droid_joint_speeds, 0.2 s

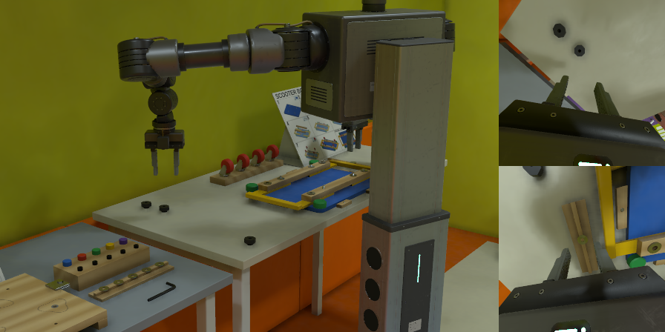R joints 84 40 -115 84 -61 -2 -64, 538 -353 77, 0 0 -100, -34 94 0, 45. L joints 84 68 -103 111 -74 -8 -80, 410 460 142, 0 0 -100, -53 -85 0, 49. Torso joints 854. Base. Camera -1431 1272 727, 83 -49 -28, -51 -86 0

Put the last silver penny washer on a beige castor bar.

[0.00, 0.00, 0.00, -0.02, 0.00, 0.00, -0.01, 0.59, 0.00, 0.00, 0.00, 0.00, 0.00, 0.00, 0.00, 0.55, 0.000, 0.000, 0.000, 0.00]
